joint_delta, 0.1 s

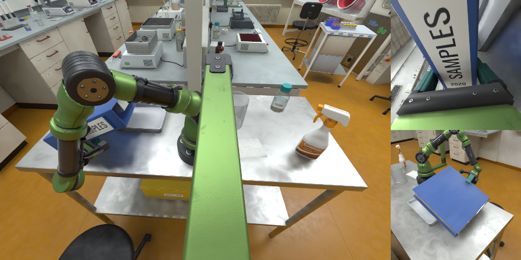R joints -41 49 -9 106 -104 105 8, 412 24 118, 33 -94 -8, -38 -6 -92, 83. Camera -15 420 548, 4 -69 -72, -100 -6 0

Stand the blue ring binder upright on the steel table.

R502491478448505501307489
